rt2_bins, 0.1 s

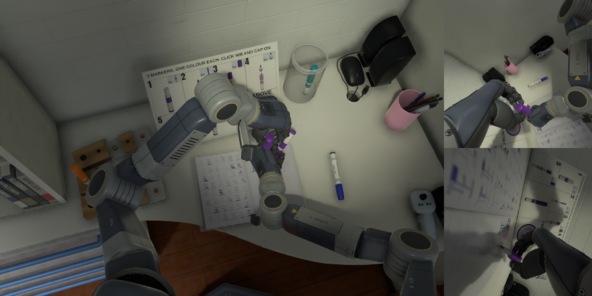R 571 39 45, 73 -43 -53, 50 87 -1, 13, tips 16 32 124, 24 61 125, 7 60 126, -10 43 56, -22 42 51. L 499 76 275, -1 0 -100, -50 87 0, 11, tips 15 -34 124, 24 -61 125, 6 -59 126, -11 -43 56, -22 -42 51. Base. Camera 98 96 1132, 38 8 -92, 23 -97 1

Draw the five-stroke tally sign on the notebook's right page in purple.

0 124 127 128 128 128 128 254 128 128 128 128 128 128 128 128 128 128 128 128 128 128 128 128 128 128 128 128 128 255 128 128 128 128 128 128 128 128 128 128 128 128 128 128 128 128 128 128
